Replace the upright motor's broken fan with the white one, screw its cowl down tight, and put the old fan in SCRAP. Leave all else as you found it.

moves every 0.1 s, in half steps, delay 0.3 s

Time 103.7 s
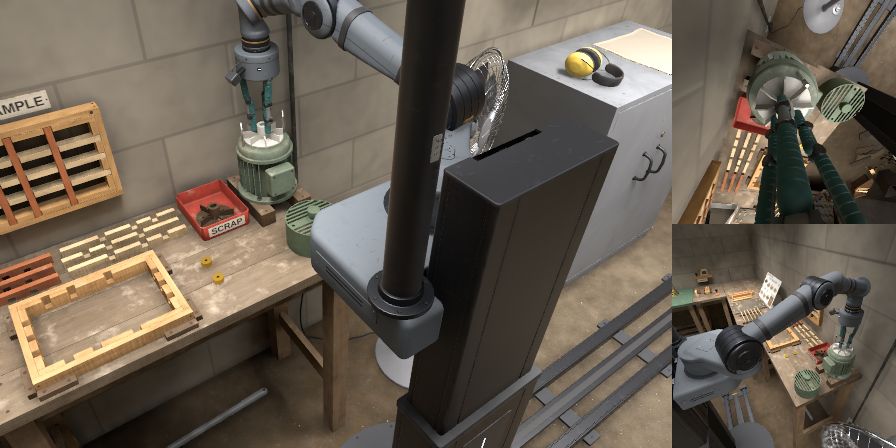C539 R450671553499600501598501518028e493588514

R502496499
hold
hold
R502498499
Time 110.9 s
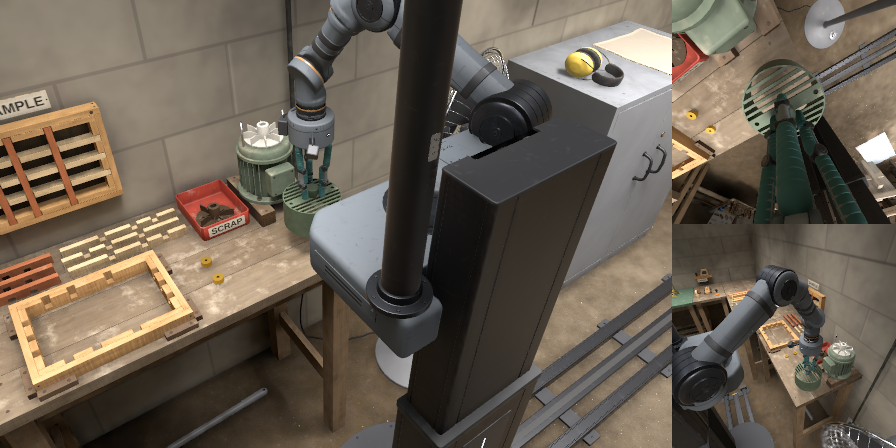C539 R482684512499600500569500572031e518570487

R470392537e502472508
R465396544
R459404554
R452414562
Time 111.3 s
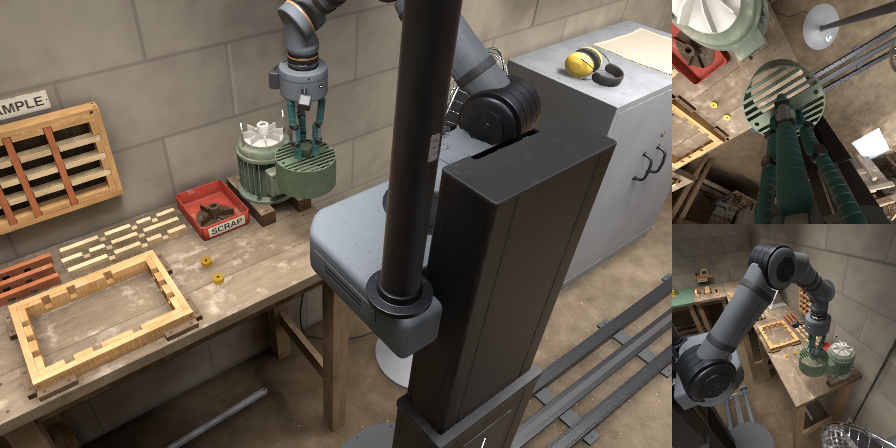C539 R478660518500600499569500572031e521561487

R445428571502498499500
R439444576
R434464584
R433482586
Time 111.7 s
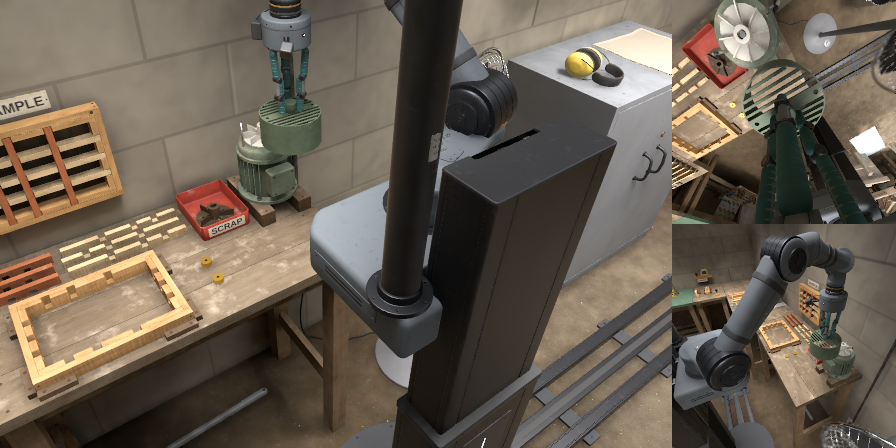C539 R468640531500600499568501573031e513559496

R444510573
R457536555
R479552532
R495556512e499536512
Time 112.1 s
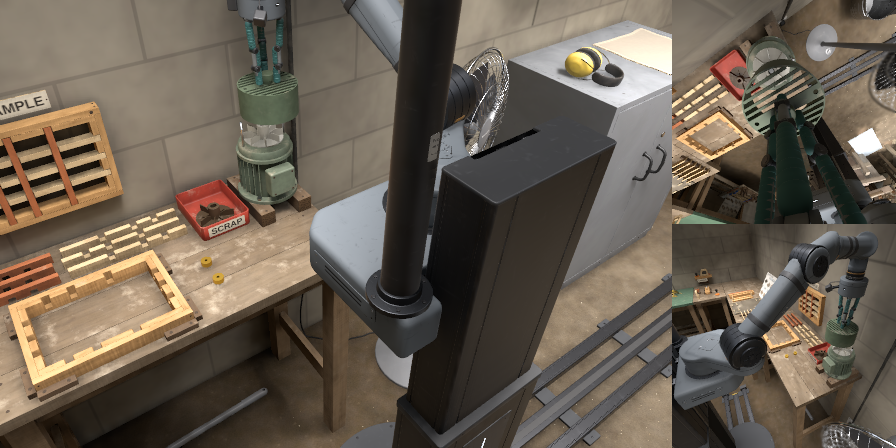C539 R454637549500600499568501573031e495567509

R502558504
R503556501
R502550499
R501540497
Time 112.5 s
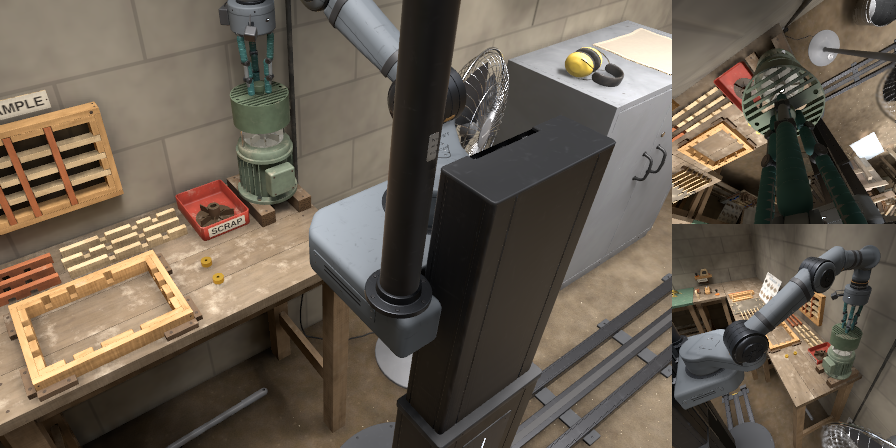C539 R450649553500600500568500573031e492576512

R502520499
R502504499
hold
hold
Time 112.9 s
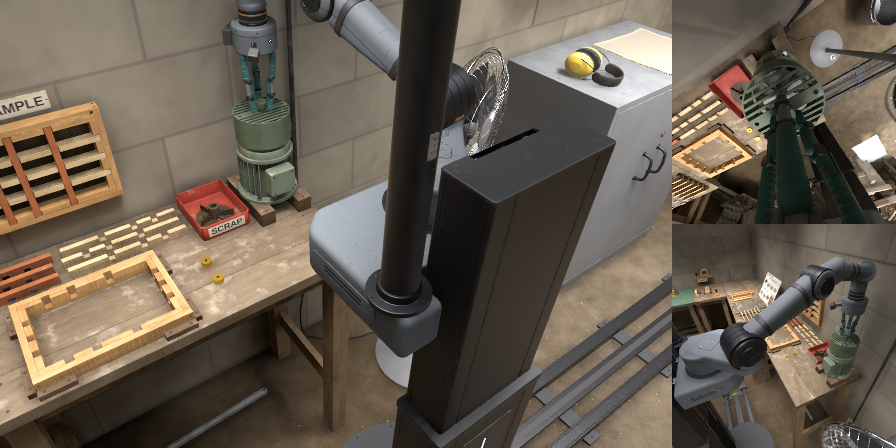C539 R450658553500600500568500573031e493580513

R502508499
R502518499
R502522499
R499520498
R499520498
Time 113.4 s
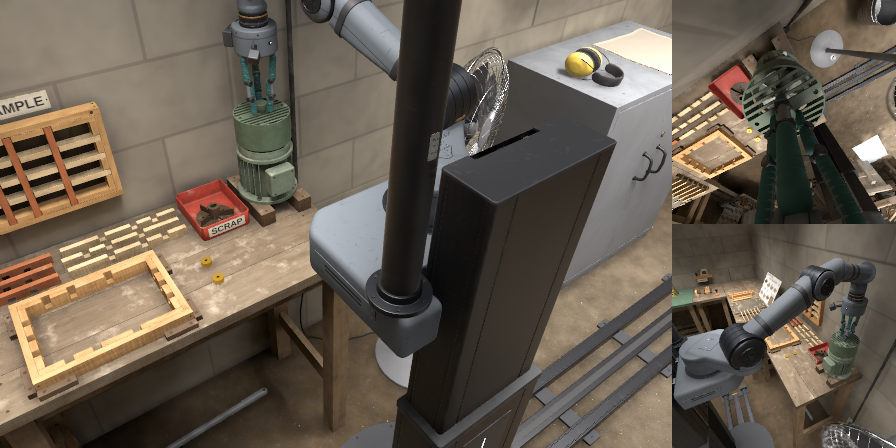C539 R451659553500600500568500573031e493581513

R500518500
hold
R500502500
hold
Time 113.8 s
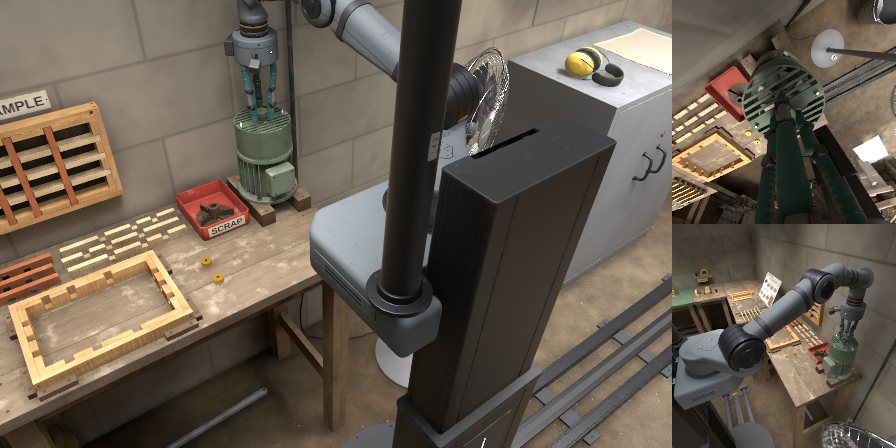C539 R451664553500600500568500573031e493583513

hold
R500498500
hold
hold
hold
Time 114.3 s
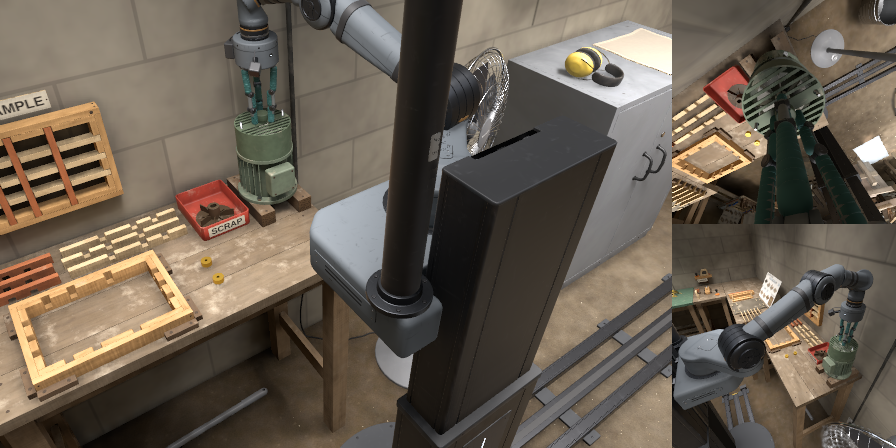C539 R451665553500600500568500573031e493583513

R500500500500500500515
hold
hold
hold
hold
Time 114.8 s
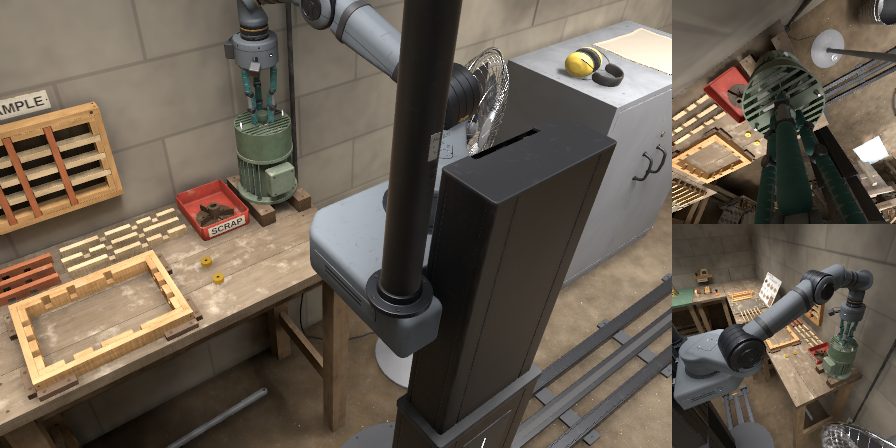C539 R451665553500600500568500573036e493583513

hold
R500492500
R500472500
R499454494
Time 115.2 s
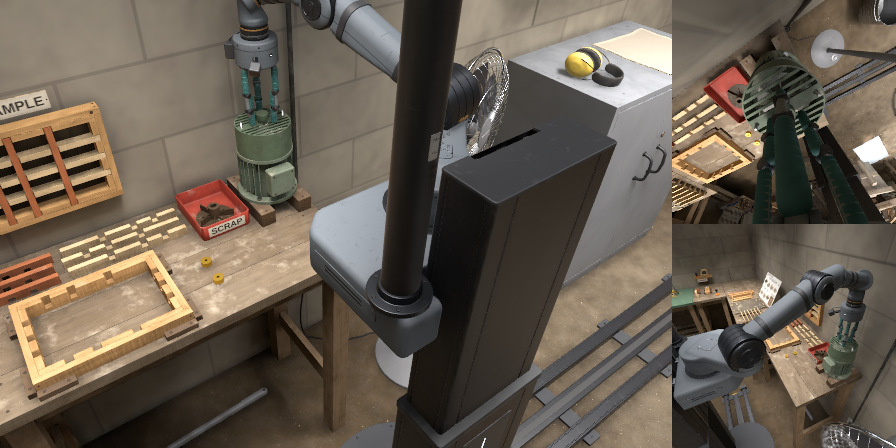C539 R451665553500600500568500573046e493583513

R495450478
R490462456500496500500
R481486426500490500500
R474510402499484498500
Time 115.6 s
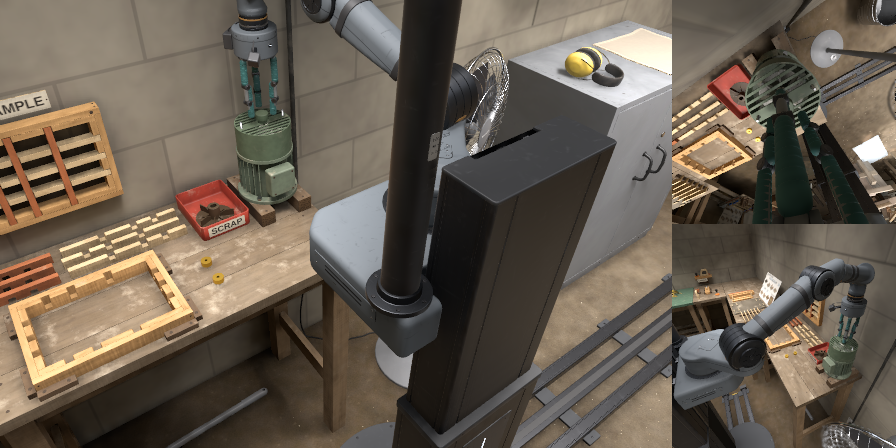C539 R450657551500600500568500573046e493578511

R472528394499476498500
R472540394498470501500e498504446
R474548398498470501500
R475554400498470501500
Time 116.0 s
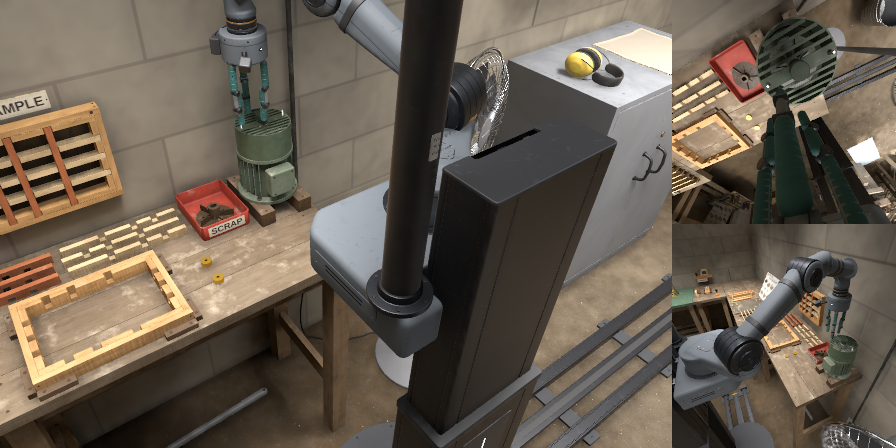C539 R445658532500600501558499581046e494573500

R474558402498468501500
R474562402499468498500
R476566406500468500500
R477572408498468501500
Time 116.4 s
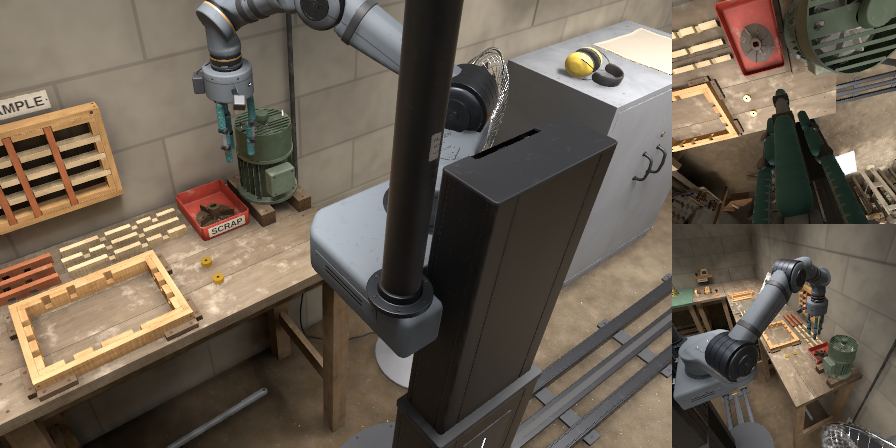C539 R440669509500600500538500593046e491576489

R478574414498470501500
R478580418498472501500
R480586425498476501500e475560461
R483590434498482501500
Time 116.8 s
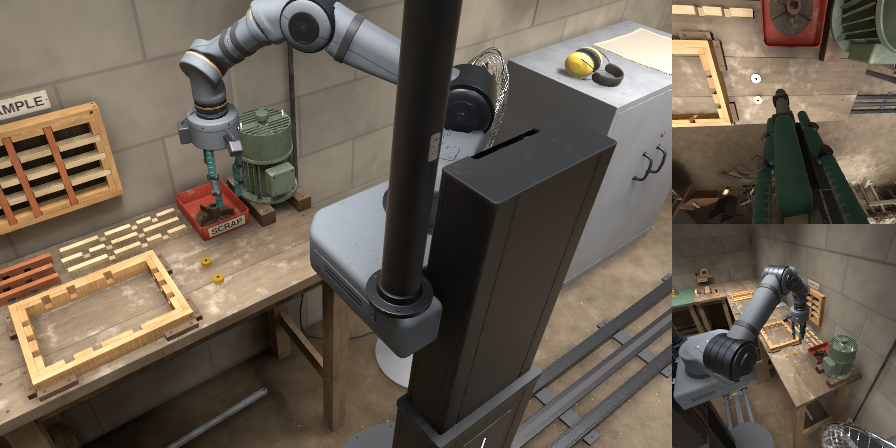C539 R435685489500600500514500599046e485583479

R487594450501490502500
R490586469501496502500
R496566484
R498540496
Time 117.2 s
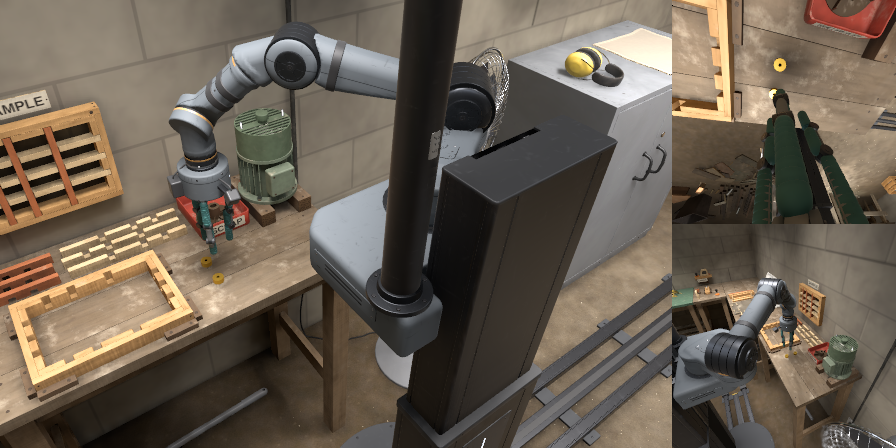C539 R431705475501600500500500600046e478597471

R501518502
hold
hold
hold
